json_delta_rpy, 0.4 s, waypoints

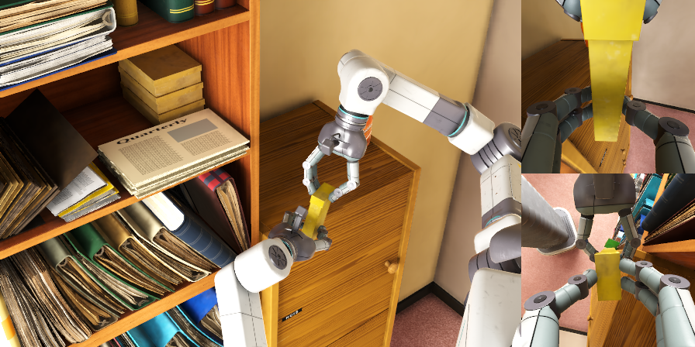R 363 -403 1404, 21 24 -95, 96 -26 14, 23, tips 0 -20 145, 12 20 147, -12 20 147. L 380 -395 1311, -18 -92 -35, -95 25 -17, 19, tips 0 17 145, 12 -19 146, -12 -18 146. Camera 174 678 2281, 23 -76 -61, -96 -29 0

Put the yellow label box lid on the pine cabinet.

{"right": {"position": {"x": -7.3, "y": -2.6, "z": 46.8}, "grip": 0.06, "thumb": {"thumb_x": 0.0, "thumb_y": 14.8, "thumb_z": -5.9}, "index": {"index_x": 0.0, "index_y": -12.8, "index_z": -4.0}, "middle": {"middle_x": 0.0, "middle_y": -11.2, "middle_z": -3.4}}, "left": {"position": {"x": 0.1, "y": 0.0, "z": -0.3}, "grip": 0.03, "thumb": {"thumb_x": 0.0, "thumb_y": -16.0, "thumb_z": -6.5}, "index": {"index_x": 0.0, "index_y": 13.3, "index_z": -4.7}, "middle": {"middle_x": 0.0, "middle_y": 12.9, "middle_z": -4.6}}}
